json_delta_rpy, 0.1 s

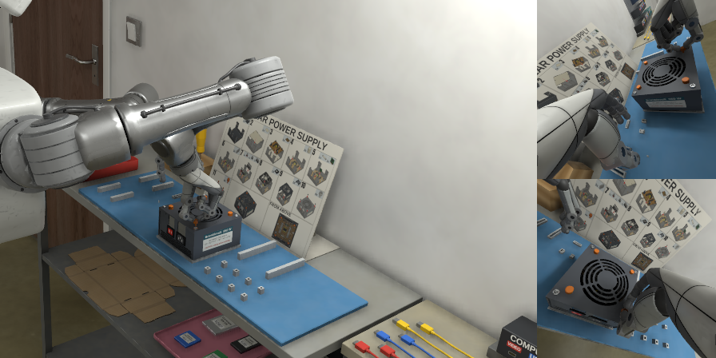R 532 -54 112, -17 -1 -99, 96 -23 -16, 0, tips 18 40 122, 19 62 123, 7 48 69, -11 46 62. L 635 165 107, 0 0 -100, -63 78 0, 62, tips 12 -12 134, 25 -90 135, 6 -90 135, -11 -90 131. Base. Camera -435 -1270 922, 64 65 -41, 74 -67 9

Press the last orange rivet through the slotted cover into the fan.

{"right": {"position": {"x": -0.5, "y": 0.0, "z": -0.9}}}
